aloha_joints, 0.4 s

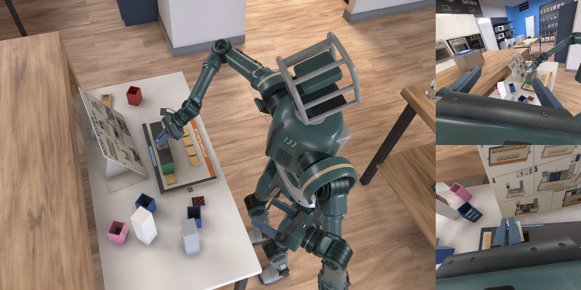R joints 85 73 -105 120 -147 43 67, 518 -294 183, 74 11 -66, 14 -99 -1, 4. L joints 15 47 52 132 -60 83 -33, 305 288 507, 57 -82 -7, -76 -50 -43, 110. Torso joints 487. Base. Camera 589 669 1411, -20 -57 -80, -95 31 2
[0.255, 0.812, 0.913, 2.307, -1.056, 1.447, -0.569, 1.00, 1.479, 1.269, -1.826, 2.088, -2.570, 0.747, 1.167, 0.04, 0.487, 0.000, 0.000, 0.000]

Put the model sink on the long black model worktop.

[0.256, 0.813, 0.914, 2.307, -1.055, 1.447, -0.568, 1.00, 1.464, 1.268, -1.864, 2.079, -2.675, 0.815, 1.325, 0.00, 0.487, 0.000, 0.000, 0.000]
